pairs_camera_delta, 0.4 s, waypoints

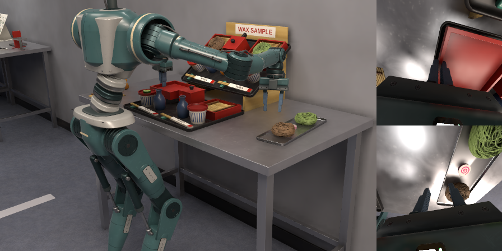R 334 -67 1741, -4 99 13, 96 8 -28, 46. L -126 -208 2206, 3 94 34, 65 24 -72, 6. Base. Camera 606, -3 -94 -33

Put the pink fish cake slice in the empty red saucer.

R: position x=+73 y=+31 z=-12 rotation rx=-0.3 ry=-10.9 rz=-4.5 | L: position x=+2 y=+9 z=+0 rotation rx=-0.3 ry=+0.2 rz=-0.3 grip=-6 | base forward=+0 left=+0 turn_left=+0.0
